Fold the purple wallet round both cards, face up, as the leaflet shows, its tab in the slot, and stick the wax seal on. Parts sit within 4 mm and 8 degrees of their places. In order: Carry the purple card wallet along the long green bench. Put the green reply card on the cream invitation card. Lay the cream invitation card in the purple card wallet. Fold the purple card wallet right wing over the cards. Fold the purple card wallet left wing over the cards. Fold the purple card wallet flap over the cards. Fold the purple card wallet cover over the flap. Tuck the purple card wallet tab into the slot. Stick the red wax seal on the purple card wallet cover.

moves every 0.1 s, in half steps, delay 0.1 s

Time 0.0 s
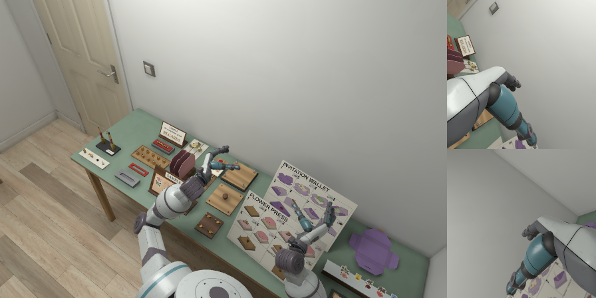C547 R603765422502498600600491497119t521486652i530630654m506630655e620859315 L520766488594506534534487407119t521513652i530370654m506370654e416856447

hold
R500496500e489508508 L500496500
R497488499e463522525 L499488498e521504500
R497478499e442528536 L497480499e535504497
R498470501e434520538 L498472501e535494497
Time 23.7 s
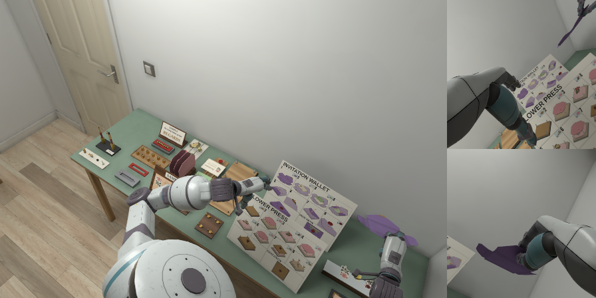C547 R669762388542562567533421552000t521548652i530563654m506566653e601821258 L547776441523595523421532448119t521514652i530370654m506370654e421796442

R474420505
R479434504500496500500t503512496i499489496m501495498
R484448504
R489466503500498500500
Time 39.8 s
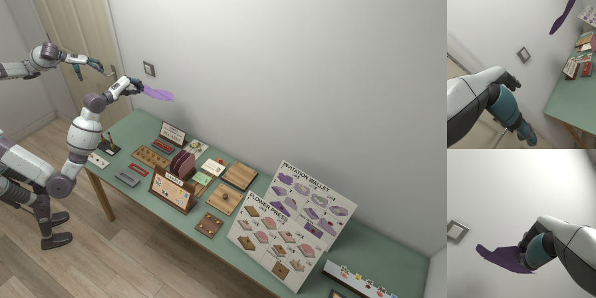C547 R398740581557562554545421543000t522547653i531562654m506565653e312811477 L303776664529595515409532473119t521514652i530370654m506370654e183796701

R473518525500506500500
R460522534500508500500
R448532544500508500500
R438538551500510500500
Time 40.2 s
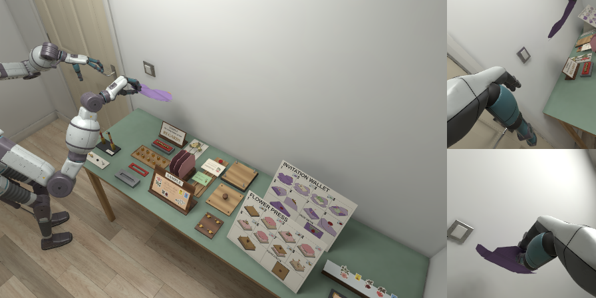C547 R392744586559562552547422541000t522547653i531562654m506565653e309816482 L303776664528595515409532473119t521514652i530370654m506370654e183796701

R433542557498512499500
R430542560498512499500
R429542562500512500500
R430544560500512500500
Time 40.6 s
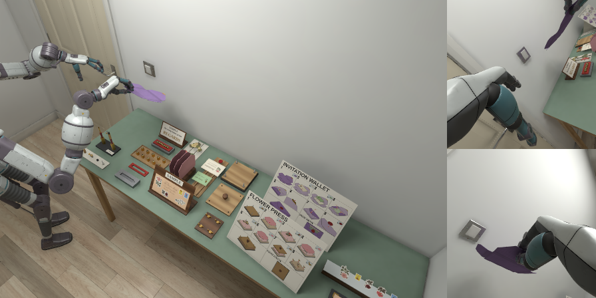C547 R379752598563562547550421537000t522547653i531562654m506565653e300827496 L303776664528595515409532473119t521514652i530370654m506370654e183796701

R430544560500512500500e439544564
R431544558500512500500e457528535
R434550555498510499500t505513496e479514508
R441556550498510499500e484510497
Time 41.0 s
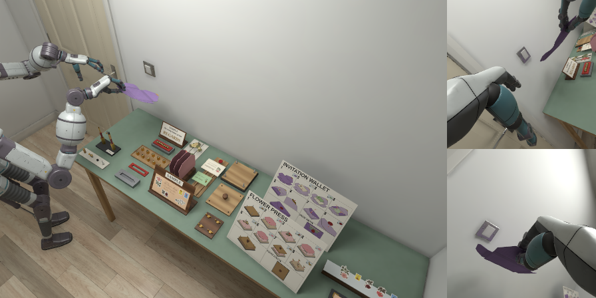C547 R363762610567562541553421532000t522547653i531562654m506565653e288836508 L303776664528595515409532473119t521514652i530370654m506370654e183796701

R448562544500508500500e490508489
R452564541500506500500e476514495
R459574536500506500500e460524501
R462576533500506500500e475516488
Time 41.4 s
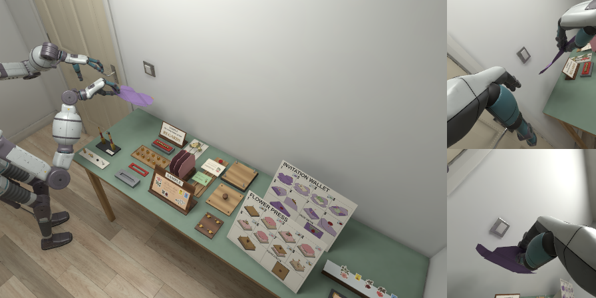C547 R352775620570562536555421529000t522547653i531562654m506565653e284839507 L303777664528595515409532473119t521514652i530370654m506370654e183796701

R464578529500506500500e476514486
R467578527500506500500e461520495
R471580524e461518493
R475576519500502500500e473514487
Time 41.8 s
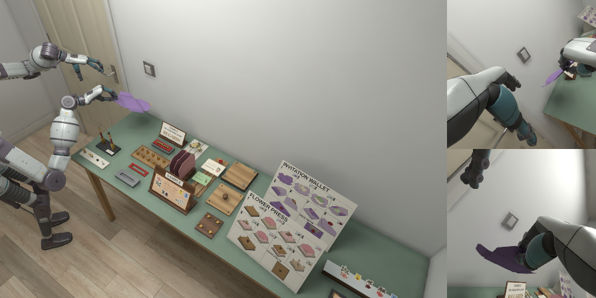C547 R344792627572561533556421526000t522547653i531562654m506565653e276843506 L303776664528595515409532473119t521514652i530370654m506370654e183796701

R481576513500502500500e473512483
R487576509499502502500e468514483
R494570504e471510482
R496568500e474510479
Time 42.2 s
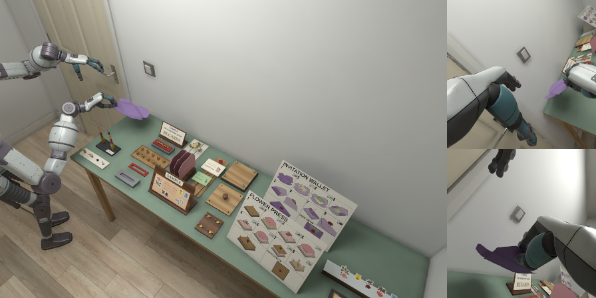C547 R340808630572561531556421524000t522547653i531562654m506565653e269846502 L303776664529595515409532473119t521514652i530370654m506370654e183796701

R496556498e480508482
R498544499e484506486
R500532500e491504491
R500522500
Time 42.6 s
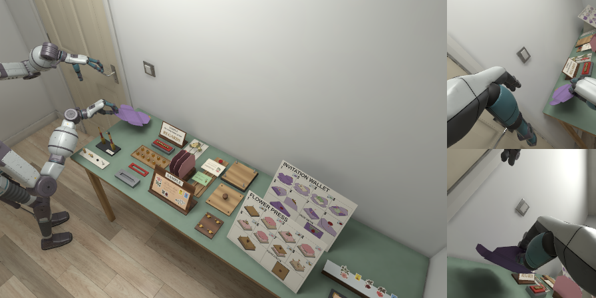C547 R339821630572562531557421525000t522547653i531562654m506565653e264848499 L303776664529595515409532473119t521514652i530370654m506370654e183796701

R500510500
R500502500
hold
hold
hold
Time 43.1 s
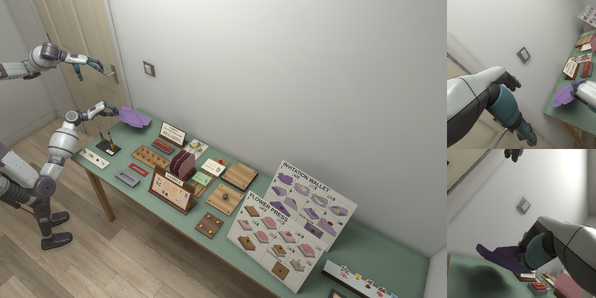C547 R339824630572562531557421525000t522547653i531562654m506565653e264849498 L303776664529595515409532473119t521514652i530370654m506370654e183796701

Re535486488
Re566472478
R503500499e575464478
Re573462481
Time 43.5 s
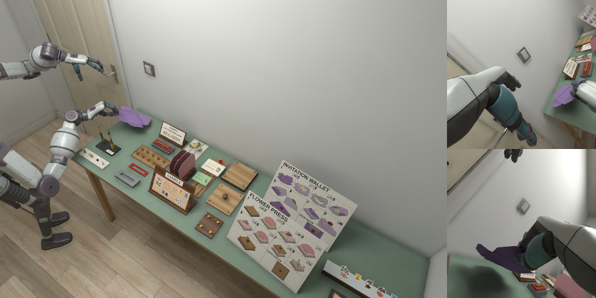C547 R339824630572561531556421524000t522547653i531562654m506565653e271846496 L303776664529595515409532473119t521514652i530370654m506370654e183796701

R501500498e574460484
Re572458488
Re570456491
Re567452494
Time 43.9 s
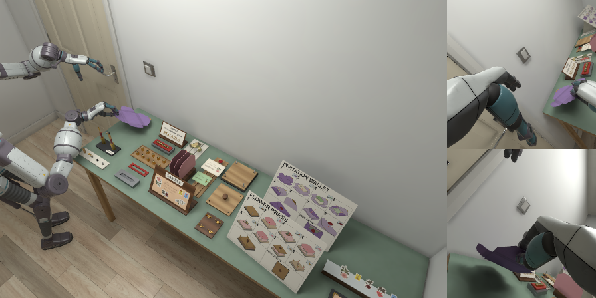C547 R339824630572561531556421524000t522547653i531562654m506565653e286837492 L303776664529595515409532473119t521514652i530370654m506370654e183796701

R502500501e563452497
Re562450500
Re561450502
R501498498e557446505
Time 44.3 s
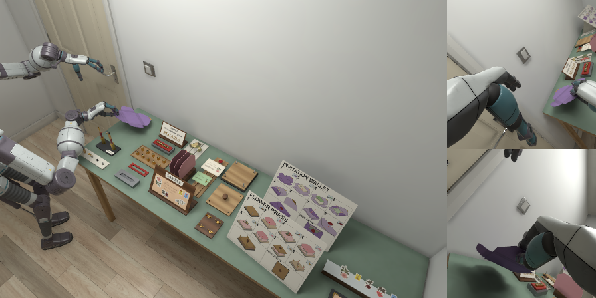C547 R339824630572561532556421525000t522547653i531562654m506565653e300827492 L303777664528595515409532473119t521514652i530370654m506370654e183796701

Re555446506
R503498499e553444510
Re551444513
Re548442516
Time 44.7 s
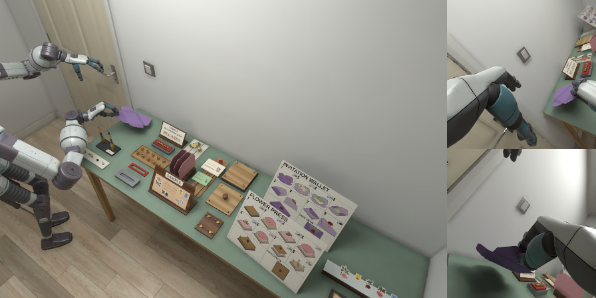C547 R339824630572561532556421525000t522547653i531562654m506565653e312815493 L303777664528595515409532473119t521514652i530370654m506370654e183796701

Re544442519
Re542442520
R501500498e539444521
Re526460515
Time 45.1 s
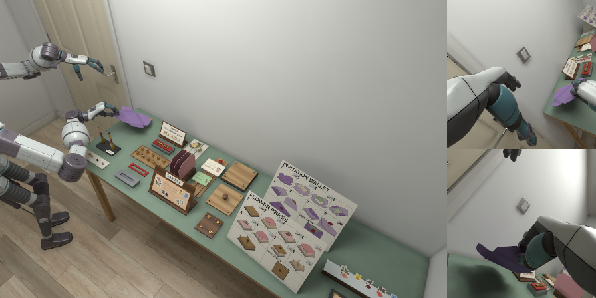C547 R339824630572561532556421525000t522547653i531562654m506565653e322802496 L303776664528595515409532473119t521514652i530370654m506370654e183796701

hold
hold
hold
R500506500
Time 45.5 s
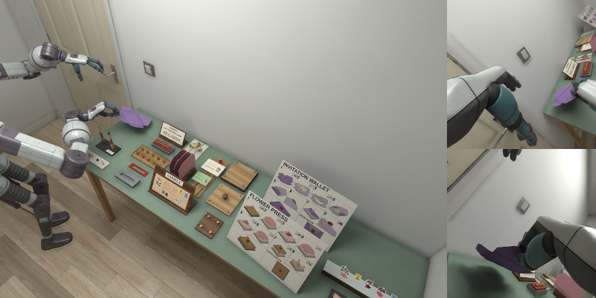C547 R339824630572562531557421525000t522547653i531562654m506565653e326797498 L303776664529595515409532473119t521514652i530370654m506370654e183796701

R500514500
R498526499
R496534500501500498500e491512505
R496536500t503513495m500495497e493512506
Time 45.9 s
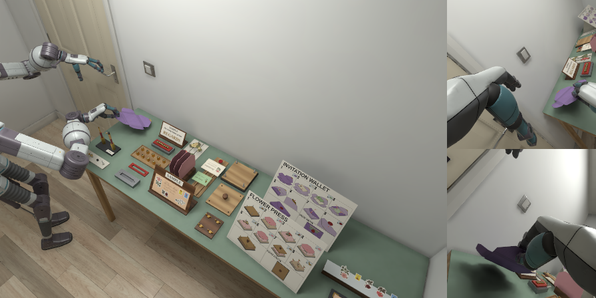C547 R339828630572562531557422525000t522547653i531562654m506565653e325799498 L303776664529595515409532473119t521514652i530370654m506370654e183796701

R496536498500500500500e492514503
R495536497498500504500e491516500
R493530497e491512500
R493528497498500504500e492510498
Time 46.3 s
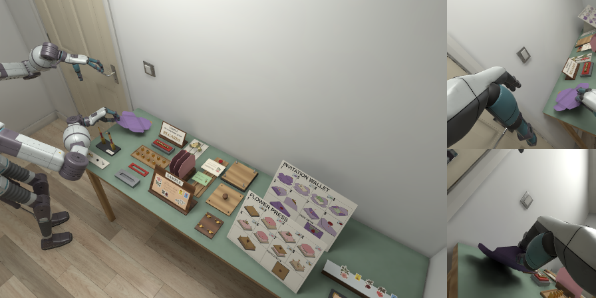C547 R338836630572563531557422525000t522547652i530562654m506564653e323802498 L303776664529595515409532473119t521514652i530370654m506370654e183796701

R494530495498500504500e492510498
R494530495498500504500e494510499
R493528497498500504500e494510499
R495524497497500505500e494508499
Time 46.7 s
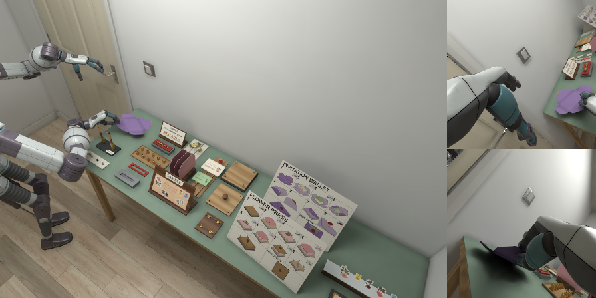C547 R336842629570565530559424526000t522547652i530562654m506564653e321804498 L303777664528595515409532473119t521514652i530370654m506370654e183796701

R495522497497500505500e495506497
R495522496497500505500e496506498
R495522496497500505500
R497518496497500505500
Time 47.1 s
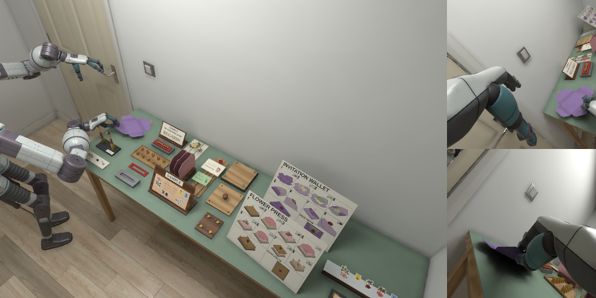C547 R335847628568568529562426527000t522547652i530562654m506564653e320806498 L303777664528595515409532473119t521514652i530370654m506370654e183796701

R496516498499500506500
R496514498
R496508498499500502500
R498504499
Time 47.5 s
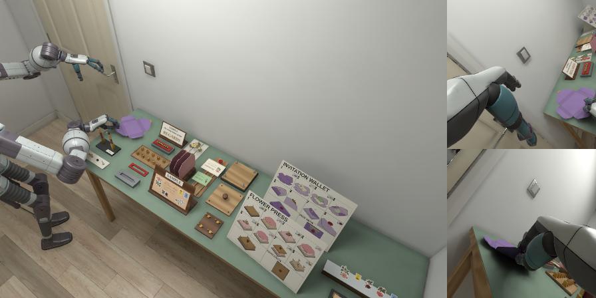C547 R334851627565570529564429528000t522546652i530562654m506564653e319807497 L303776664529595515409532473119t521514652i530370654m506370654e183796701

hold
hold
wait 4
Rt502507498i499495498m500498499
R502500501t501500500i500499500m500499500
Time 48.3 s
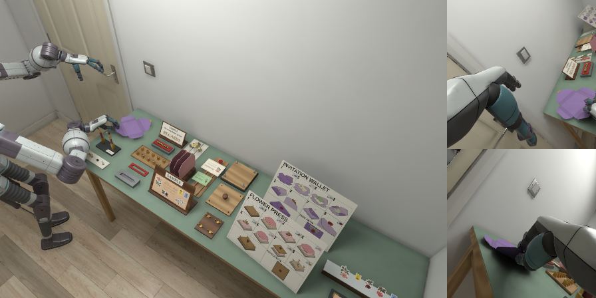C547 R334851627565570528565429528000t522546652i530562654m506564653e319807497 L303776664529595515409532473119t521514652i530370654m506370654e183796701

R502502501t500499500i500501500m500501500
hold
R500502500t500500499i500501500m500502500
R500502500t500500499i500501500m500502500
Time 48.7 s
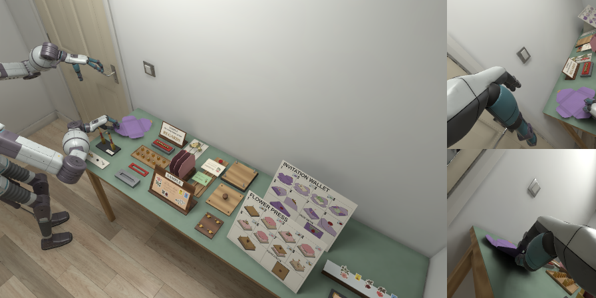C547 R334851627565570528565429528000t522544653i530564654m506565653e319807497 L303776664529595515409532473119t521514652i530370654m506370654e183796701

Rt500496500i500506500m500506500
R502502501t500490501i500518501m500511501
R502504501499500502500t500487501i500519500m500514501
Rt500487500i500515500m500514501
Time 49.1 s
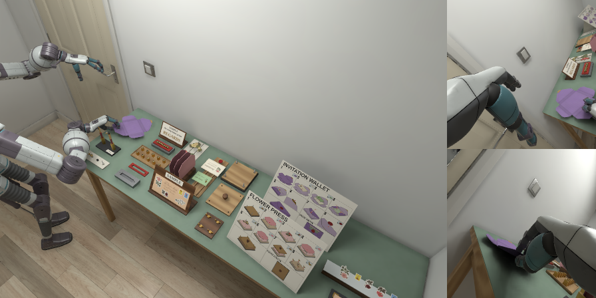C547 R334852627565570528565429528010t522540653i531570654m506571653e319808497 L303776664529595515409532473119t521514652i530370654m506370654e183796701

R501502498t500489500i499510500m500513501
R501502498i499507501m500509501
R498502499499500502500
R495502497498500504500t499500500i500502500m500502500
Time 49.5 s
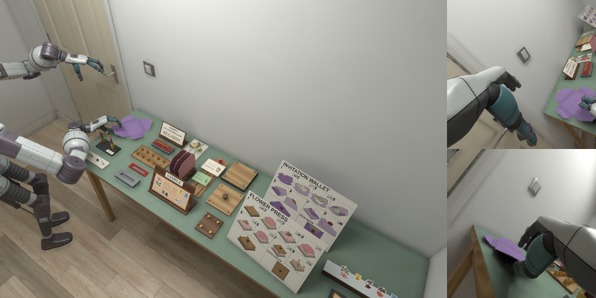C547 R334852627565571528565430528041t522526653i530588655m506588654e319808497 L303776664529595515409532473119t521514652i530370654m506370654e183796701

R493502497497500505500t500501500e504494500
R492500494497500507500
R491498496497500507500
R489502495497500507500
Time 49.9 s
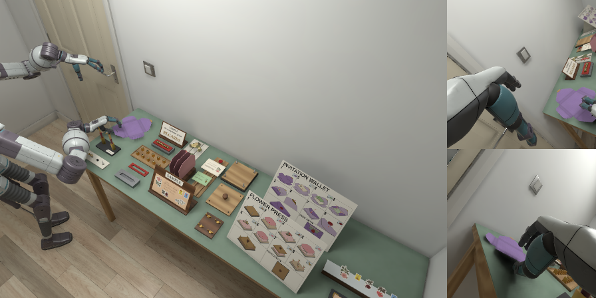C547 R333853627562574527568433529043t521526653i530590655m506590654e319807497 L303776664529595515409532473119t521514652i530370654m506370654e183796701

R489502495497500507500
R492500494497500507500
R494498495497500507500
R494500495497500507500
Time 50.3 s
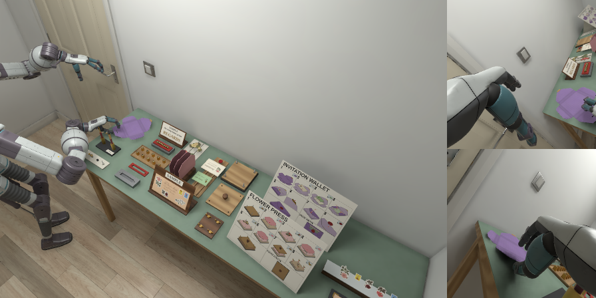C547 R331853625558578525571437531043t521526653i530590655m506590654e319807495 L303776664529595515409532473119t521514652i530370654m506370654e183796701

R492500494497500507500
R491500496496500509500
R493500497496500509500
hold
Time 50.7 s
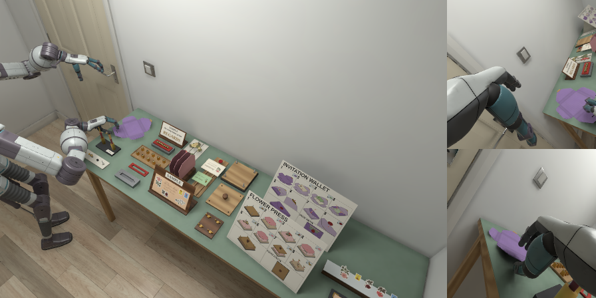C547 R329853624553582523575442533043t521526653i530590655m506590654e319807494 L303776664529595515409532473119t521514652i530370654m506370654e183796701

hold
R498494499
R498484499e505490503
R499468497e511484501
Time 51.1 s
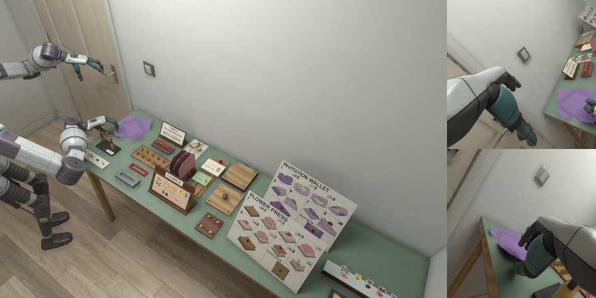C547 R328853624551583522576444534043t522526653i530590655m506590654e319806494 L303776664529595515409532473119t521514652i530370654m506370654e183796701

R499454497499500502500e513480500
R498438499498500504500e518476500
R501418503497498505500e523466502
R501410503495496506500e526458501
